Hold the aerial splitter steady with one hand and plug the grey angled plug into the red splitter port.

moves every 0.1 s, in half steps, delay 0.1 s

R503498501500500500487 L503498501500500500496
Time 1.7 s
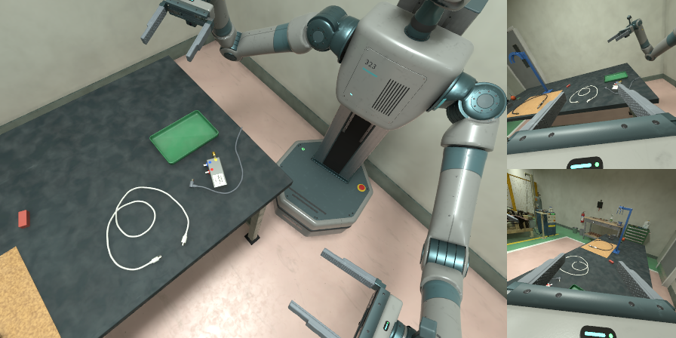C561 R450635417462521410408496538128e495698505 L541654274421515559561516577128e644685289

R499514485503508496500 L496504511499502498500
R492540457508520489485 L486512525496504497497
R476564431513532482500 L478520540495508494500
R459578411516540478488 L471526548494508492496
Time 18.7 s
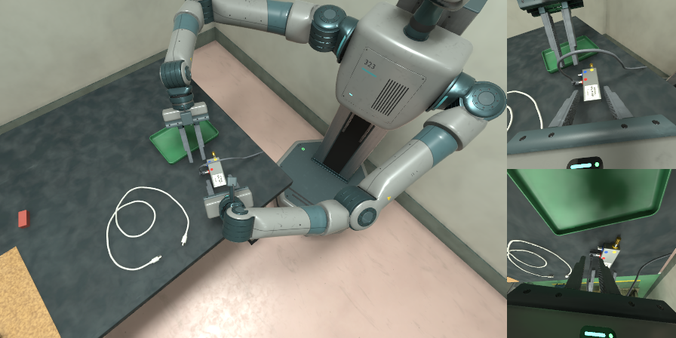C561 R470698369519581445595498530029e469644490 L489705352476564573595500531066e587677321

R482376549 L525386447500500500500
R483382547 L525384447500500500504
R487412536 L525384447
R495448521 L524388450
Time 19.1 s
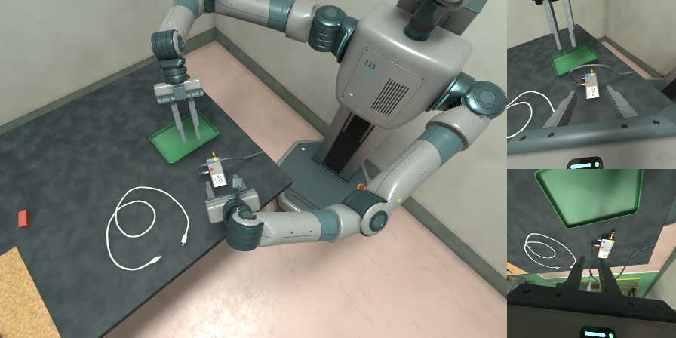C561 R466680376519581445595498530033e470639496 L492689344476564573595500531073e588668315

L519416463
L514450479
hold
hold
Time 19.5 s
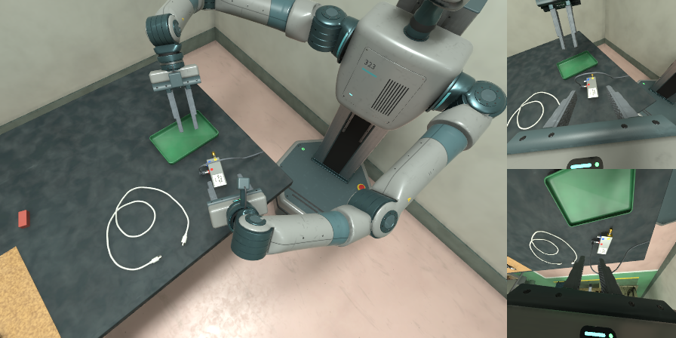C561 R465674379519581445595497530033e471638497 L495675337476564573595500531073e588659312

hold
hold
hold
R503498501 L503498501
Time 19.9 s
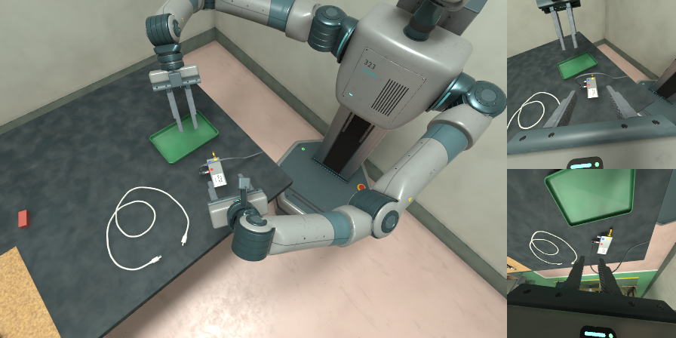C561 R465674379519581445595497530033e471638497 L495674337476564573595500531073e588658312

hold
hold
hold
hold
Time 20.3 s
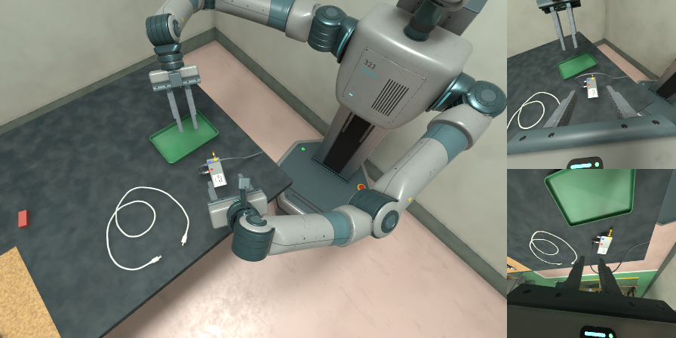C561 R465674379520581445595497530033e471638497 L495674337476564573595500531073e588658312

hold
hold
hold
hold
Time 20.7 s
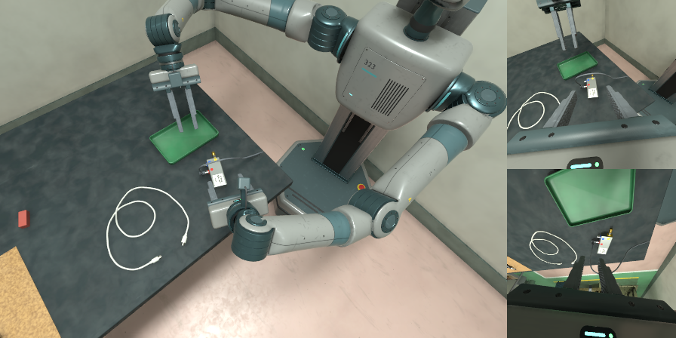C561 R465674379520581445595497530033e471638497 L495674337476564573595500531073e588658312

done
